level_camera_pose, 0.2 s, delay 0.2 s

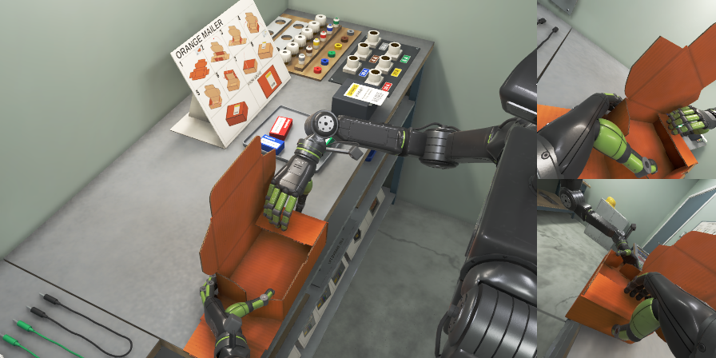R 48 905 867, -16 95 -26, -49 -31 -81, 63, tips 15 8 125, 21 86 125, 4 86 125, -12 86 122, -28 89 109. L -56 927 689, 49 19 85, 87 -8 -49, 96, tips 32 19 118, 21 -114 120, 4 -113 121, -12 -114 117, -27 -105 102. Base. Camera 1797, 0 67 74, 100 0 0
R512726467484595474451469419063t500500500i500500500m500500500r500500500l500500500 L486732422549519585587492451096t500500500i500500500m500500500r500500500l500500500 B500500500

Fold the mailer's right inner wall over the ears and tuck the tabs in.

R513731467498600498452497413030t502522497i500487499m500492499r500492500l500491500 L487734422549520585587494451096t483499501i500502501m500501500l499500500
